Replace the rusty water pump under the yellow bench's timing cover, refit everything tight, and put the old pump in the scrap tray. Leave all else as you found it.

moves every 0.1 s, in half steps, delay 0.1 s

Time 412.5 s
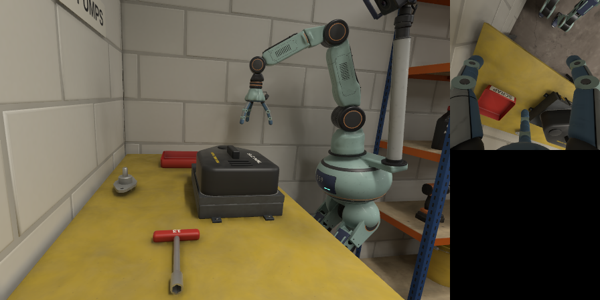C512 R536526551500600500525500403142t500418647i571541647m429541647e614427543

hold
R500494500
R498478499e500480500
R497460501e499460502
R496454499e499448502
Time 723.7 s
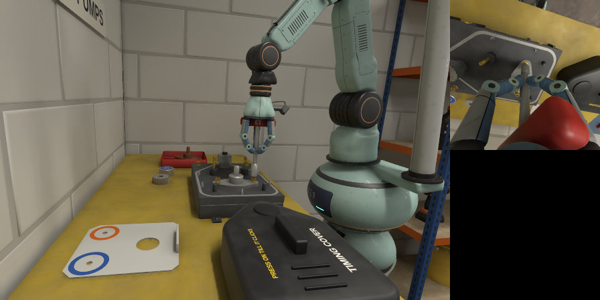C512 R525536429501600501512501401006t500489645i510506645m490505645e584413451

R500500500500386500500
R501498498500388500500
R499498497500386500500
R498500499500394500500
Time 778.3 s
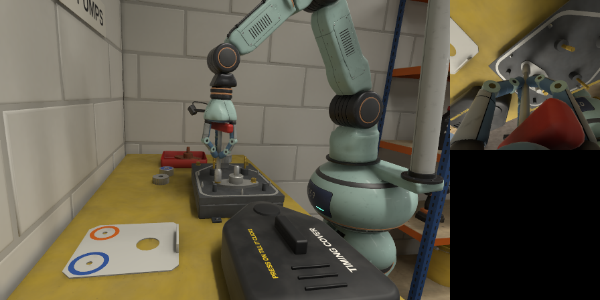C512 R498538423500600499579500561005t500491645i509506644m488501645e564422445

R502484501503472499500t501508495
R501490488503440499500t501508496i476488482
R500496476503406499500t501508496
R505498482501390498500t501508496m525500486
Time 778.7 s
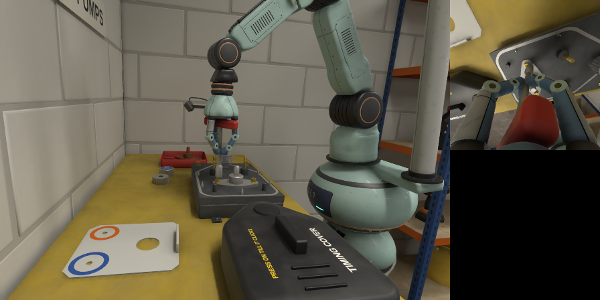C512 R499536421500600501544499590005t500491645i510505645m489503645e564422445

R512498496500388500500t501508496i475489482
R514498507498386499500t501508496
R513498509498388499500t501508496
R509500511500386500500t501508496
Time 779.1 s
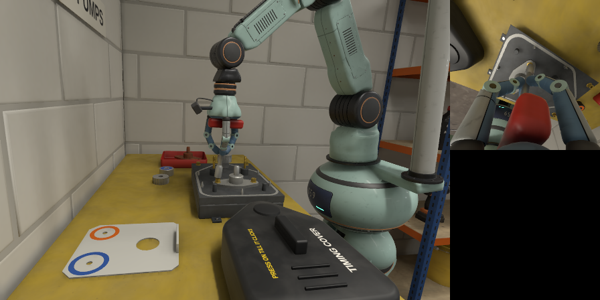C512 R501536421501600500461500592005t500491645i511505645m489503645e566421445

R506500512500386500500t501508496
R505498513500386500500t501508496i475490482
R503498514500386500500t501508496
R498498513500386500500t501507496
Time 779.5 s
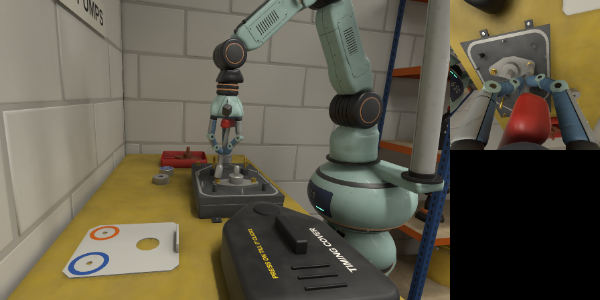C512 R502536424500600500405500530005t500491645i511505645m489504645e567420446

R495498514501386498500t501507496
R493500514501388498500t501507496
R489500512500386500500t502507496
R487498508500386500500t502507496
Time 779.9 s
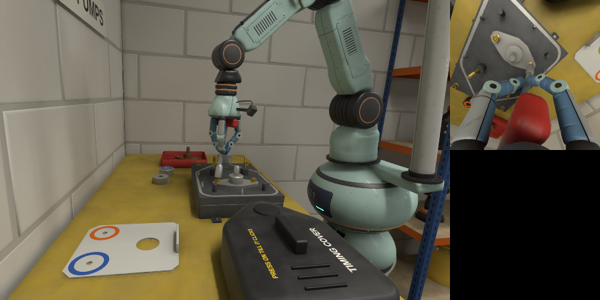C512 R501536427500600500415501448005t500491645i511505645m489504645e566420447

R487498505500386500500t502507496
R486500503500386500500t502507496
R487500498500386500500t502507496
R486498495500386500500t502507496m525499485
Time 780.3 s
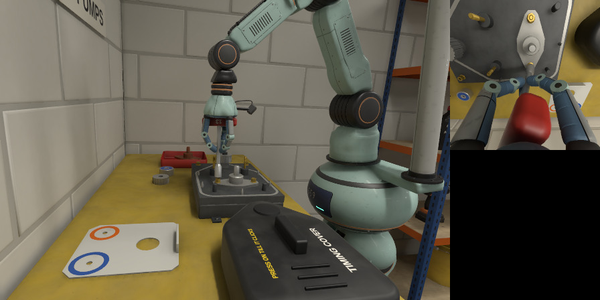C512 R498536428501600500485500401005t500491645i511505645m489504645e564421447

R487498494502388501500t502507496i474490482
R490500490502386501500t502507496
R491500489500386500500t502507496
R495498487500386500500t502507496
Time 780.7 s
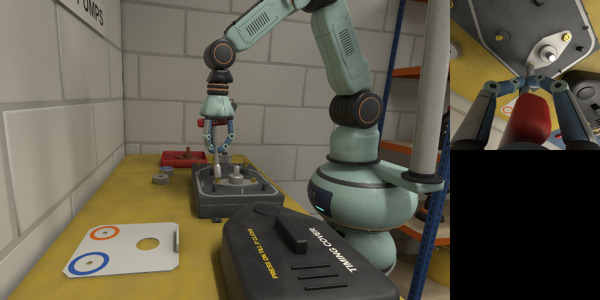C512 R495536426501600501565500424005t500491645i511505645m489504645e562422446

R497498486500394500500t502507496
R498498492500432500500t502507496i474491482
Rt502507496
Rt502507496
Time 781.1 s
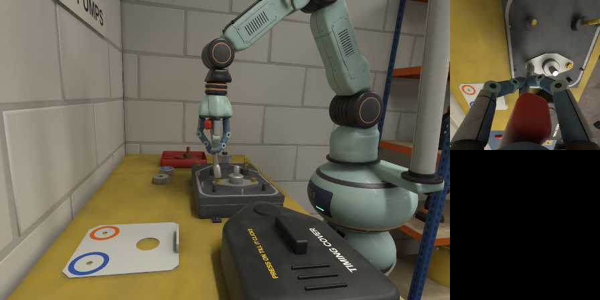C512 R495536424501600501594500466005t500492645i511506645m489504645e562423445

R500498500499500502500t502507496
Rt502507496
R500500500500500500500t502507496
Rt502507496
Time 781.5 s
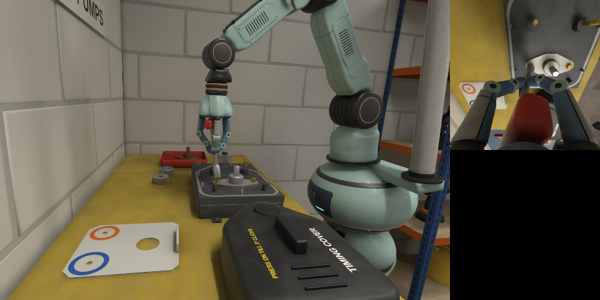C512 R495536424500600500594500466005t500492645i511506645m489504645e562423445

R501500498t502507496
R504502498t502507496m525498485
Rt502507496
R501502498t502507496
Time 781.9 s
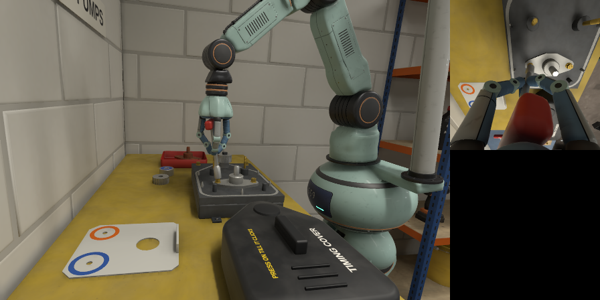C512 R495537424500600501594500466005t500492645i511506645m489504645e562423445

R500504500t502507496
R500506500t502507496
R500508500t502506496
R500510500t502506496
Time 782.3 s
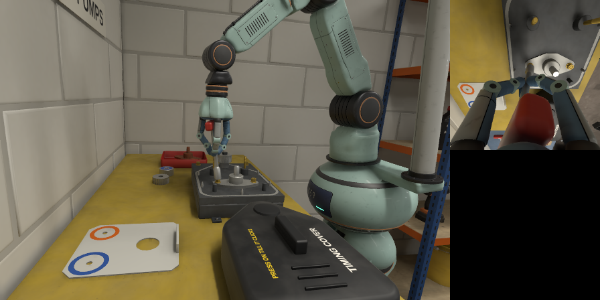C512 R495538424500600500594500466005t500492645i511506645m489503645e561423445

Rt502506497
Rt502506497
Rt502506497
Rt502507497
Rt502507497
R500498500t502506497
R500490500t502506497
R500490500t502507496
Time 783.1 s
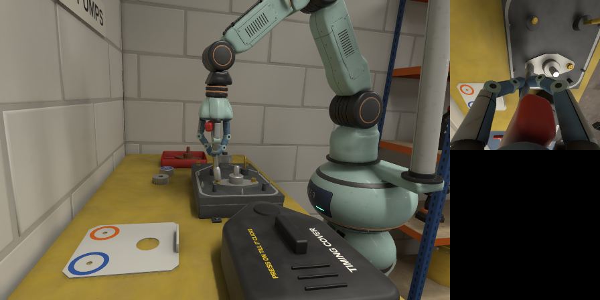C512 R495537424500600501594500466005t500492645i511506645m489504645e562423445

Rt502507496
Rt502507496
R500498500t502506496
Rt502506496
R500500500500498500500t502506497
Rt502507497
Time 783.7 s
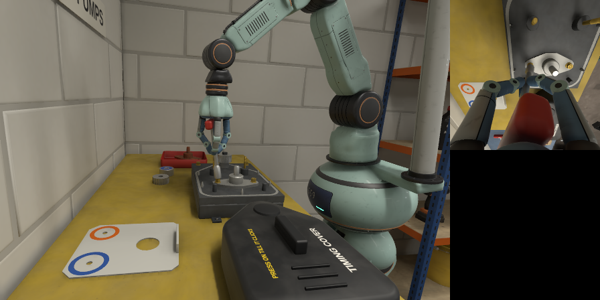C512 R495537424500600500594500466005t500491645i511506645m489504645e562423445

R499504502t502507497i474491483
R499506502t502507497
R500508500t502506496
R503506499t502506496
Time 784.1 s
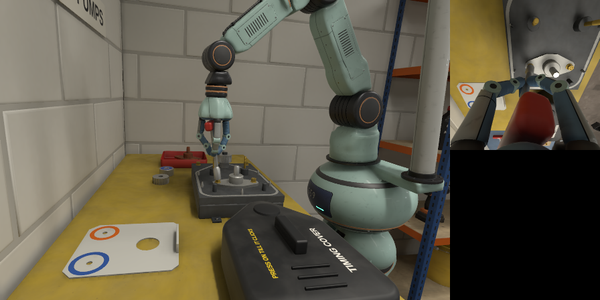C512 R495538424500600500594500467005t500492645i511506645m489504645e561423445

R503506499t502506496
Rt502506497
Rt502506497
Rt502506497
R500504500t502506497
R500490500t502506497
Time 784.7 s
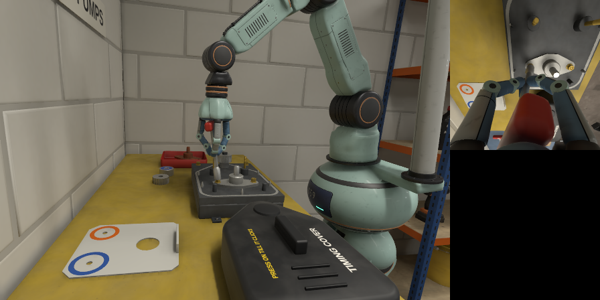C512 R495538424500600501594500467005t500491645i511506645m489503644e561423445

R502474501t502506497
R502462501t502506497
R500458500t502506497
R500458500t502506497
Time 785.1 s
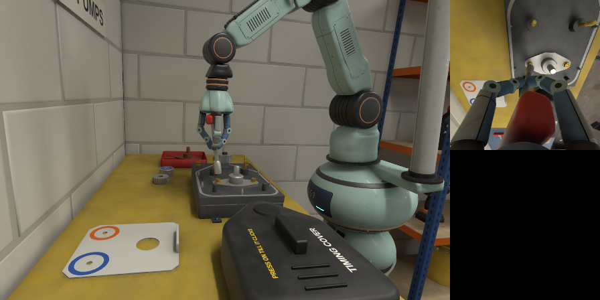C512 R495531424500600500594500467005t500491645i511506645m489504644e564421446

R500462500t502506497
R500478500t502506497
Rt502506497
Rt502506497i474492482
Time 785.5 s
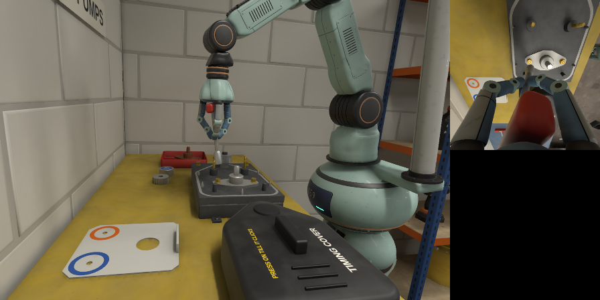C512 R495526424500600500594500467005t500491645i511506645m489504644e567420447

Rt502506497
R500500500t502506497
R500512500500508500500t502506496
R502526501500516500500t502506496
R502534501500520500500t502506497
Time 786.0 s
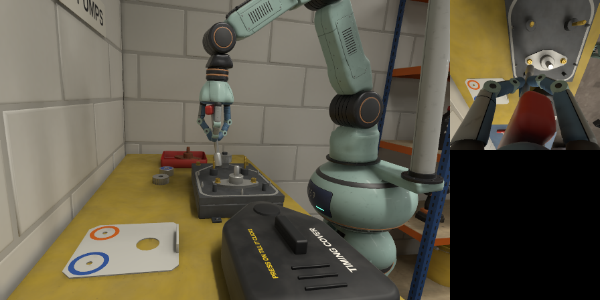C512 R495529424500600501592500461005t500491645i511506645m489504644e565421446

R500534500500522500500t502506497
R500532500500520500500t502506497
R502528501500516500500t502506497
R502520501500510500500t502506497
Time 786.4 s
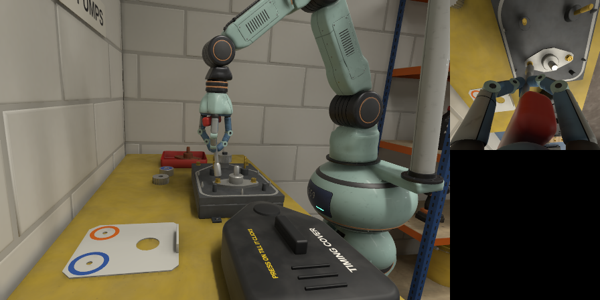C512 R495536424501600501585500448005t500491645i511506645m489504644e562423445

R500510500t502506497
R500508500t502506497m525498486
R500510500t502506497
R500510500t502506497
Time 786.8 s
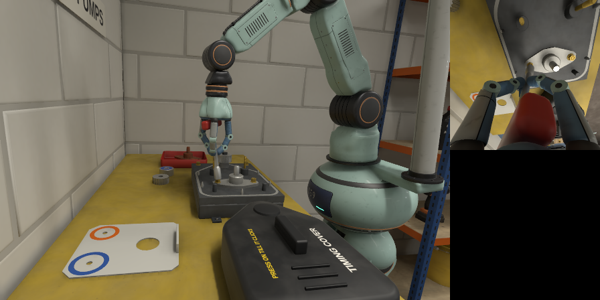C512 R495537424500600500585500447005t500492645i511506644m489503644e561423445

Rt502506497
Rt502506497
Rt502506497
R500508500t502506497
R500494500t502506497
R500478500t502506497
R500464500t502506497
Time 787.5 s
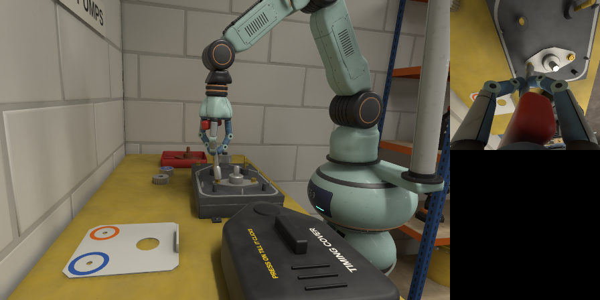C512 R495536424501600501585500447005t500492645i510506644m489504645e562422445

R502458501t502506497
R500460500t502506497
R500464500t502506497
R500478500t502506497
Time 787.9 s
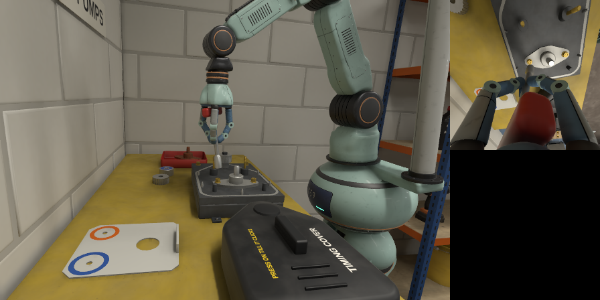C512 R495527424501600501585500447005t500492645i510506644m489504645e566420446

R500490500t502506497i474492483
Rt502506497
Rt502506497
R500502500t502506497
R500514500t502506497
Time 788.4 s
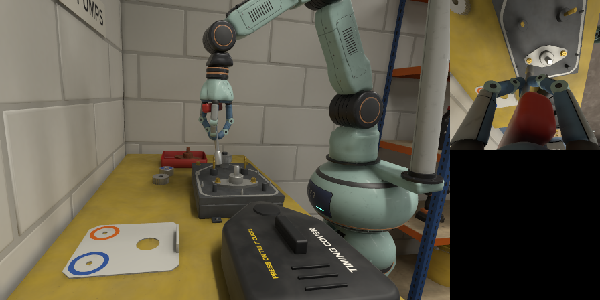C512 R495526424501600501585500447005t500492645i511506644m489504645e566420447

R500526500500498500500t502506497
R499532502t502506497
R499534502t502506497
R501532503t502506497
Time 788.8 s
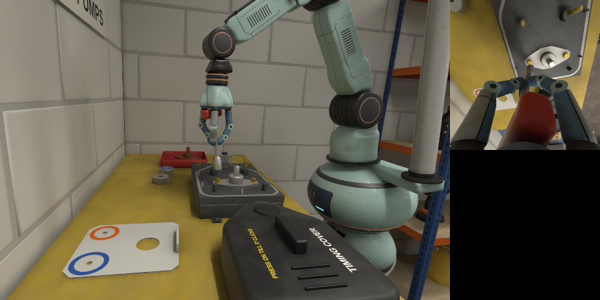C512 R495532424501600501585500447005t500492645i511506644m489504645e563422446

R501526503500498500500t502506497
R500518500t502506497
R500512500t502506496
R500508500t502506496
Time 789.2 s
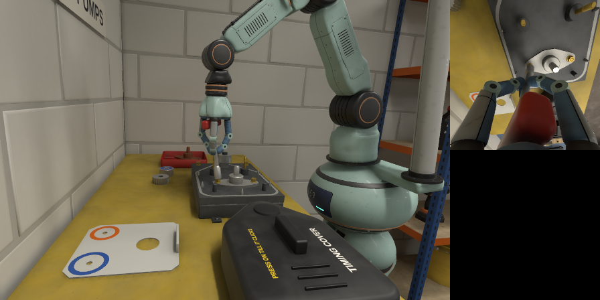C512 R495538424501600501586500448005t500492645i510506644m489504645e561423445

R500506500t502506497
R500504500t502506497
Rt502506497
Rt502506497
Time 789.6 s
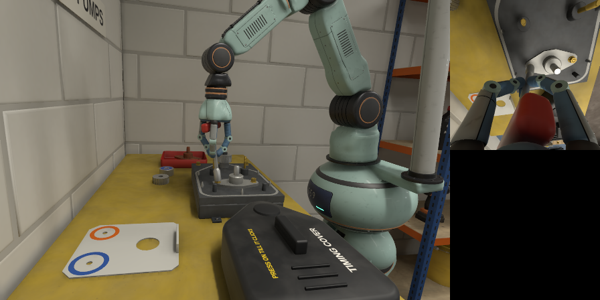C512 R495539425501600501586500448005t500492645i510506644m489504645e560423445

Rt502506497
R501498498500508500500t502506497
R506500499500550500500t502506497
R510500500500594500500t502506497
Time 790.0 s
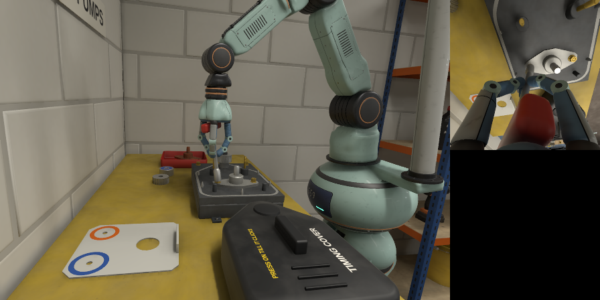C512 R495539424501600501576500435005t500492645i511506644m489504645e561423445

R513500499500614500500t502506496
R512500496500616500500t502506496
R513500495499620502500t502507496i473491481
R511500495497620501500t502507497i473490481
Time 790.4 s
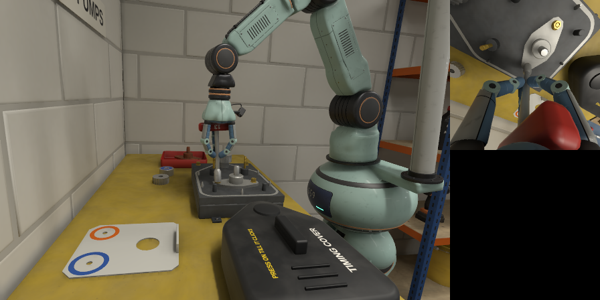C512 R498539425500600501499501400006t500491645i510506644m489502644e562422445

R505502496497618501500t502507497
R502504497498618499500t502507496i475490482
R501504496498618499500t502508496i475491483
R501504496497620501500t502508496i475490483m527501486
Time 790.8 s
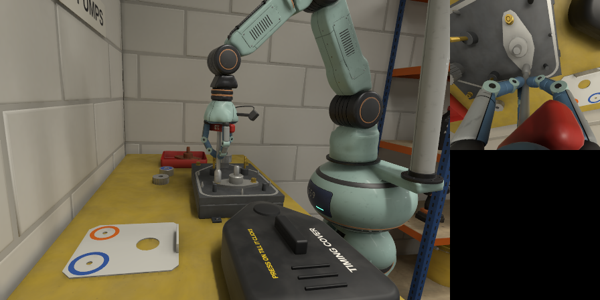C512 R499540424501600502422502438005t500491645i509506644m488501644e562422445

R499506497497620501500t502508497
R497508498497618501500t502508496i476490483
R497508498499620502500t502507496
R497508498499620502500t502508496i476490484
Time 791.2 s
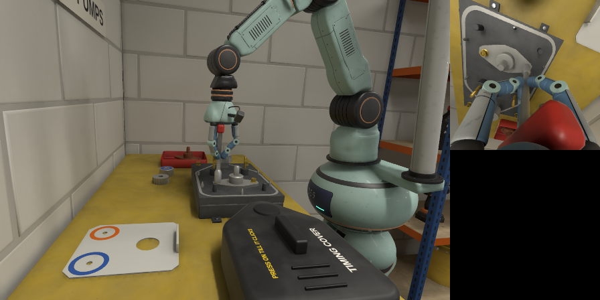C512 R499540424502600501401502512005t500491645i509506644m489501644e562423445

R497508498499616502500t502508496
R496508499501616503500t501508496
R496508499501620503500t501508496
R496508502501612503500t501508496i476490483m526502486
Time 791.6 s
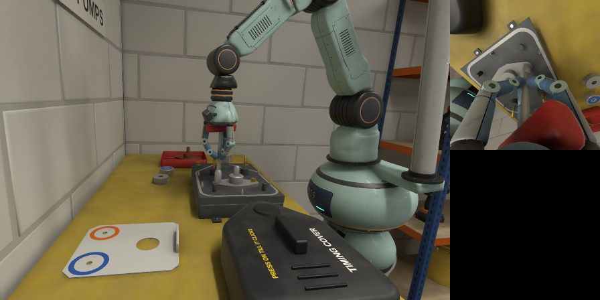C512 R499540423502600500457501590005t500491645i509506644m489501644e562423445

R498508503501568503500t501508496i476489483
R498508503t501508496i475489482
R498508503503506502500t501509495i475490482
Rt501509496i475491483
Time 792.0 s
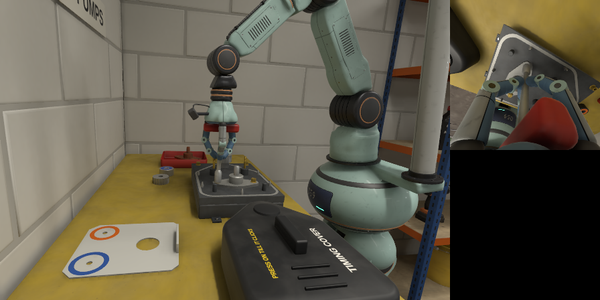C512 R499540423502600499485501599005t500490645i510505644m489501644e562423445

Rt501509495i476491483
R498508503503498502500t501509495
R499508502502478504500t501509496
R499508502502460504500t501509496
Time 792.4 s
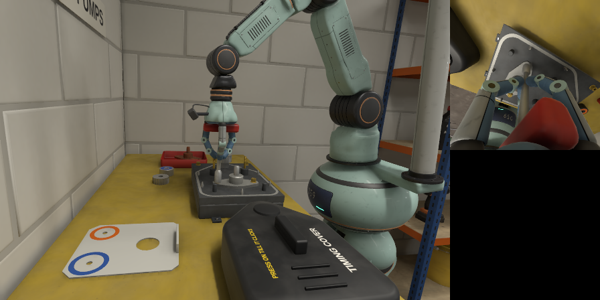C512 R499540423502600499482501598005t500490645i510505644m489501644e562423445

R498508503503470502500t501509496i477490484
hold
R499508502502496501500
hold
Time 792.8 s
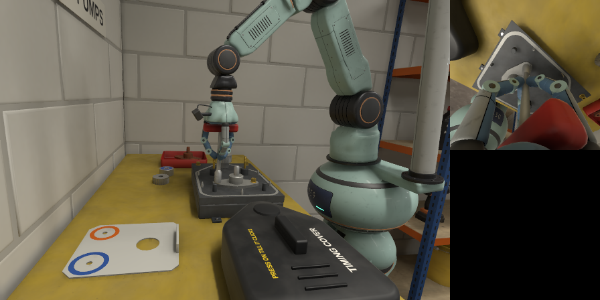C512 R499540423501600499466501594005t500491645i509506644m489501644e562422445

R498508503
Rt501507497i482492489m520498490
R498506503t500502499i494497497m507500498
R498504503t500499500i501500500m499501500
R499504502t500497500i503502500m498502500
Ri502502500
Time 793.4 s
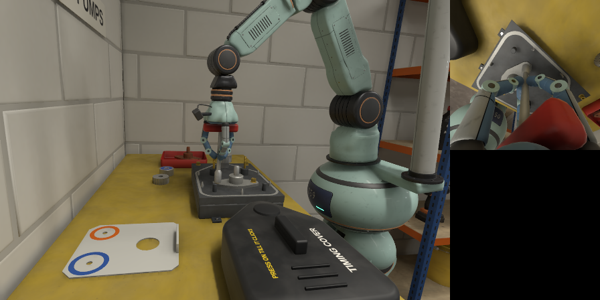C512 R499540424501600499466501594009t500488646i511506645m487500644e562422445

hold
Rm500502500
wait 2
Rt500502501i499499502m499507502
Rm499506502
hold
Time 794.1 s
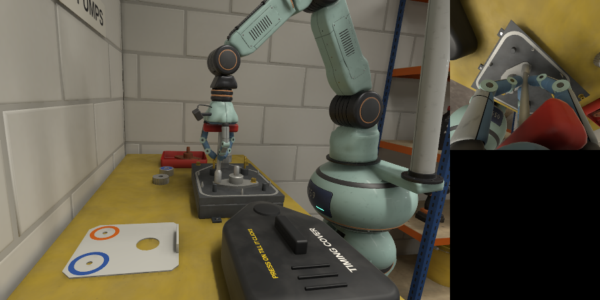C512 R499540424501600500466500594012t500487646i512507646m486506645e562422445

Rt500500499m500501501
Rt500504497i495497496m506497497
Rt500509495i489494493m512494494
Rt500511494i487493491m514492492
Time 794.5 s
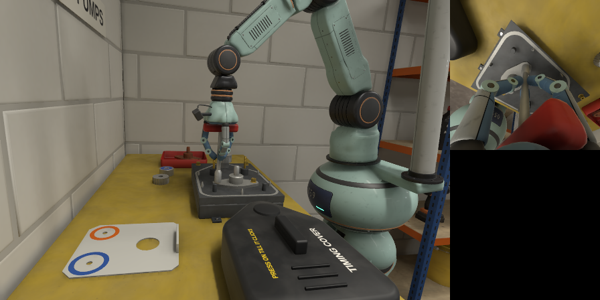C512 R499540424501600500466500594008t500489645i510506645m488507645e562422445

Ri488493493m511494494
Rt500510495
Ri489494493
hold
hold
Rt500515492i483490489m516491490
Rt500516491i481489487m518489488
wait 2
R501492503t500516491i482489487
R502482501t500517490
R500478500t500515492i484490489m516491490
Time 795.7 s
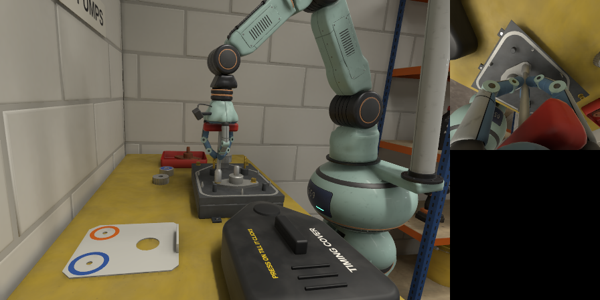C512 R499538424501600500465500594006t500490645i509505645m489506644e563422445

R500482500t500517490i482489487m518489488
Rt500514492i485490489m515491490
R500496500t500511494i488492492m512493493
hold
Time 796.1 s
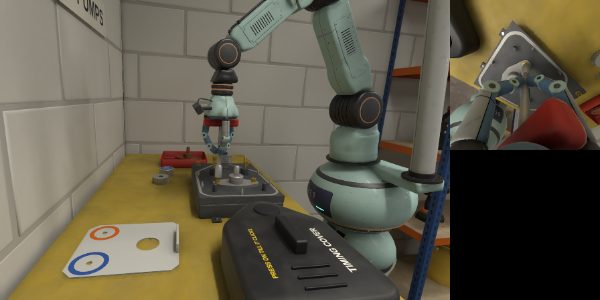C512 R499536424501600500465500594006t500490645i509505645m489507645e564421446

Rt500513493i486491491m514491491
R500494500500498500500t500516491i483489488m517489488
R500474500500480500500t500517490i482488487m518488487
R497452501500458500500
R491432499500432500500
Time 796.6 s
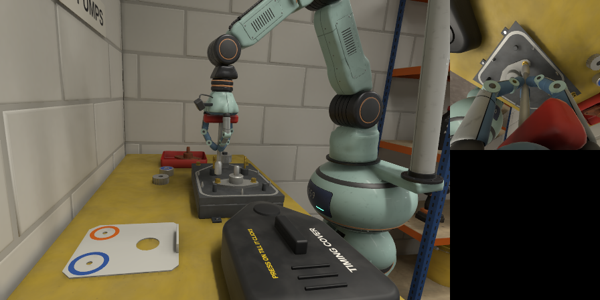C512 R499532424501600500455500589006t500490645i509505645m489506645e566421446

R479424495500412500500
R452440489500400500500
R423464481502396501500
R400488475502396501500
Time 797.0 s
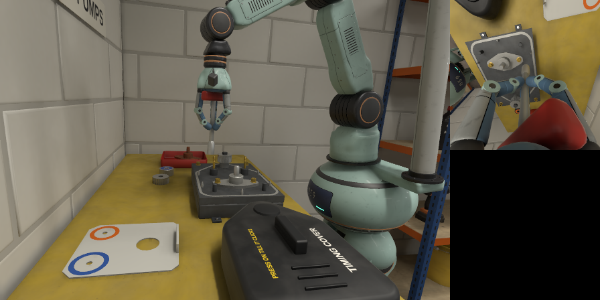C512 R488518421500600500405500532006t500490645i509505645m489506645e564421446

R390498473500396500500
R389502475500396500500
R393506475502396501500
R410524479502394501500
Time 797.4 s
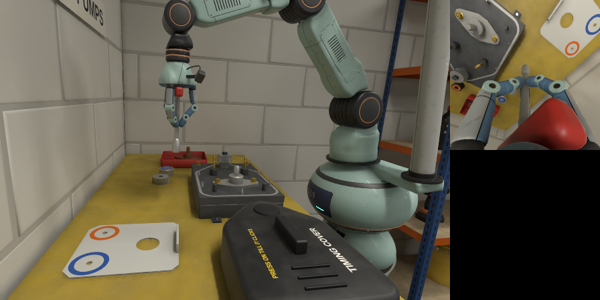C512 R464518416501600501410501455006t500490645i509505645m489506645e545436440

R434546484499396502500
R462574491499396502500
R486598495501396503500
R497610498501396503500
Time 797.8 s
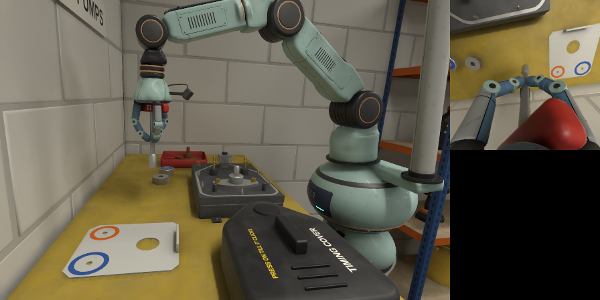C512 R455534414500600501469501405006t500490645i509505645m489506645e535448437

R501610498502400501500
R502592501502418501500
R503570499500440500500
R503544499500466500500
